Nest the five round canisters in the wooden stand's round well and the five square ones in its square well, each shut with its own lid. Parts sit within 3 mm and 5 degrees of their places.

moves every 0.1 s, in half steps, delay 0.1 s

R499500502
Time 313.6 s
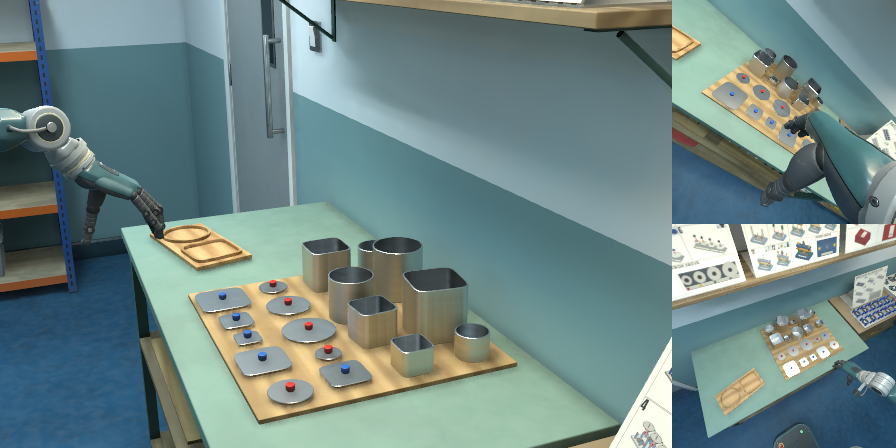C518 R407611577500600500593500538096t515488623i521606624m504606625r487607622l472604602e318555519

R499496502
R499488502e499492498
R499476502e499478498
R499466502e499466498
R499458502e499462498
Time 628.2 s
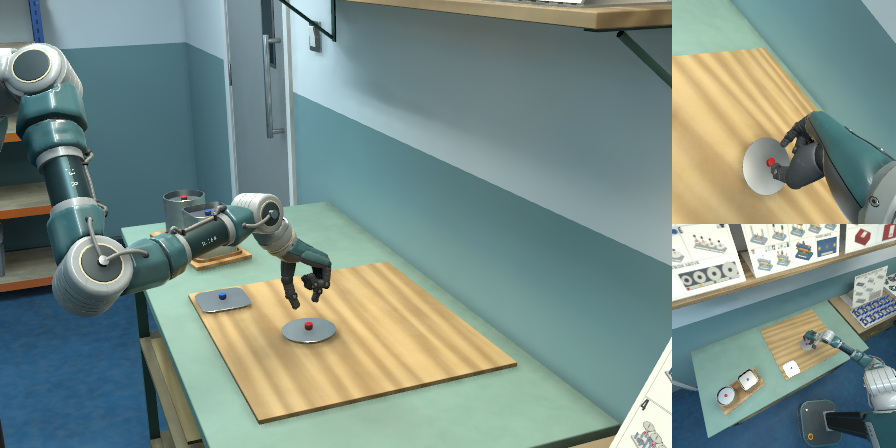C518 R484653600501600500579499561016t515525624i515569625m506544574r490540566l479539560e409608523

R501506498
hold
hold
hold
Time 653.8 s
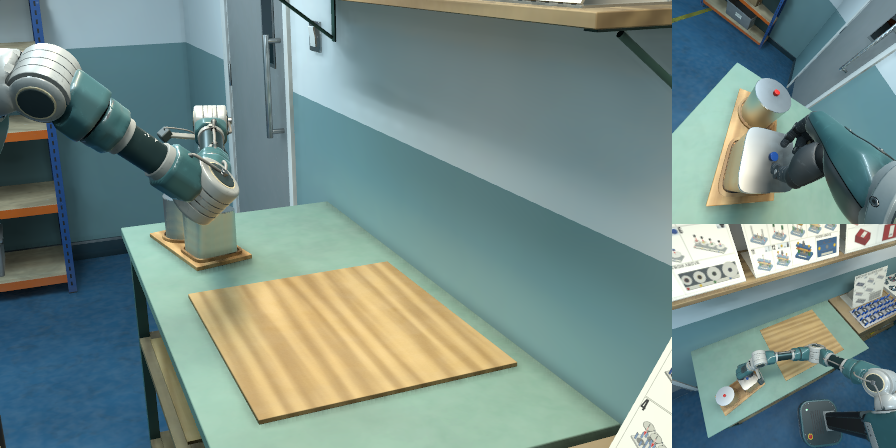C518 R422633710501600500479501598016t515525625i515569625m506543574r490540566l479539559e438601608

hold
R497484497t500495500i500505500
R493466496t500489500i500511500
R482448492t500484500i500515500
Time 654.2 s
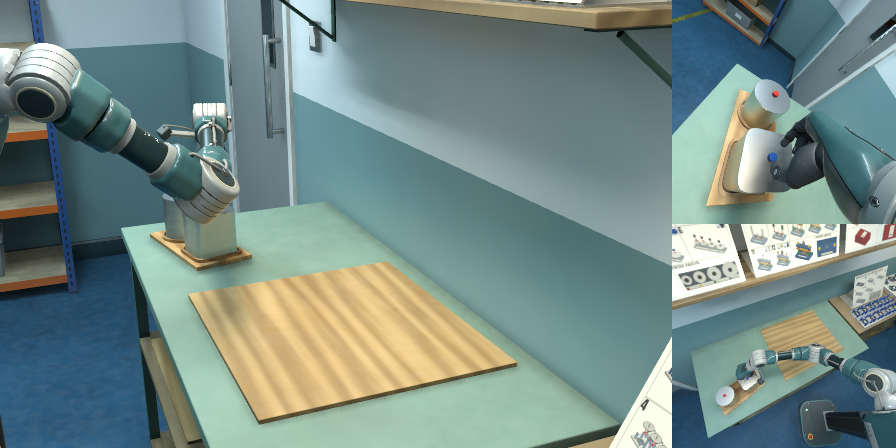C518 R422631710501600500479500598020t515523625i515571625m506543574r490540566l479539560e438601608

R468440488t500484500i500516500
R447444479
R429456473
R422470471
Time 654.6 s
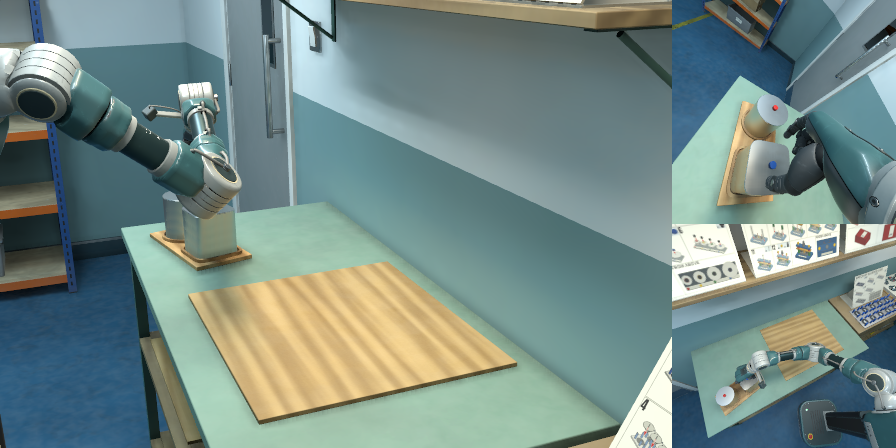C518 R414619707501600500479500598045t515506625i515589626m506543574r490540566l479539560e439599609

R427480471
R442488476
R461492483
R479496491
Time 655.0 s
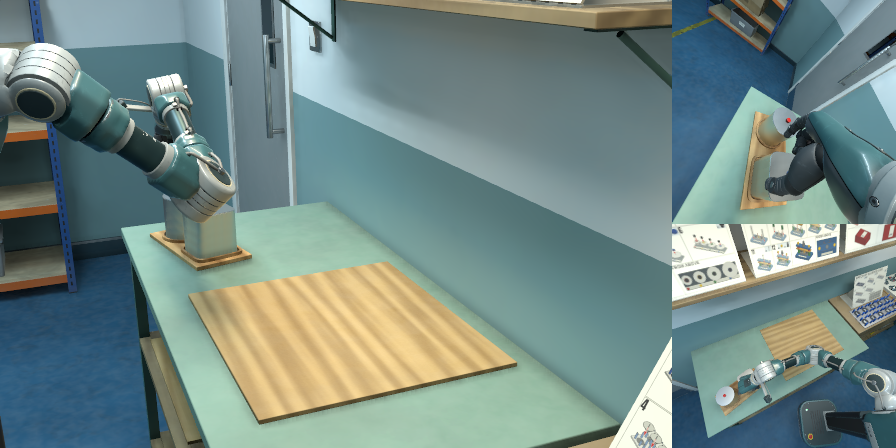C518 R400616702501600500479500598047t515504625i515589626m506543574r490540566l479539560e436601610

hold
hold
hold
R497498497
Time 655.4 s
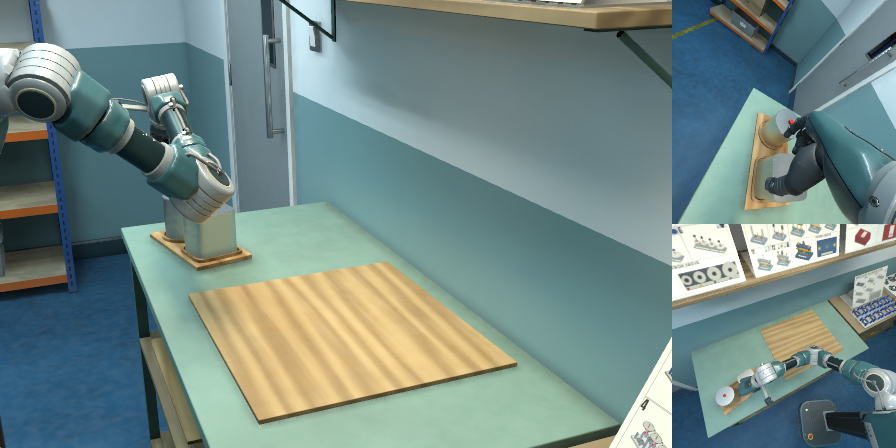C518 R399615701501600499479501598047t515504625i515589626m506543574r490540566l479539560e436601611

hold
hold
hold
hold
